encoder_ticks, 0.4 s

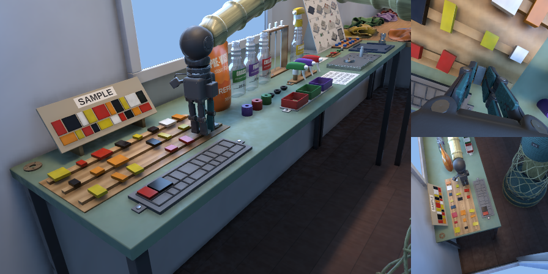R joints 106 57 63 111 93 74 -98, 687 -300 32, 0 0 -100, -50 -86 0, 24. Torso joints 578. Camera 607 585 414, 8 -90 -43, -100 -5 -7
3251,2697,2763,3316,3106,2892,935,24,578

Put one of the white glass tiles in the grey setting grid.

3251,2698,2763,3314,3107,2891,933,13,578
